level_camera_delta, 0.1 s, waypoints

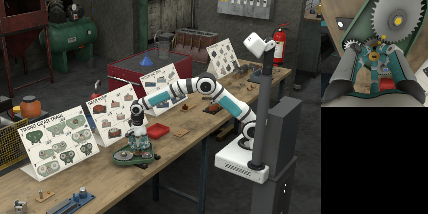R -124 1170 2041, 0 100 0, -3 0 100, 24, tips 0 -20 147, 19 -5 147, 11 16 147, -12 17 147, -20 -6 147. Base. Camera 1247, 0 41 91, 100 0 0

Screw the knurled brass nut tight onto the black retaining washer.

R501499501500576500486t500515492i480507488m487483488r512482488l519505489 B500500500
